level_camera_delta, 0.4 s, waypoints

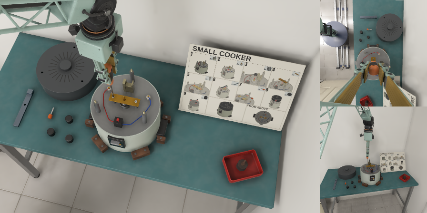R -161 1023 616, -1 100 2, 38 -1 92, 32. Base. Camera 2141, 0 90 44, 100 0 0

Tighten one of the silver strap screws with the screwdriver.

R498504498500559500469 B500500500
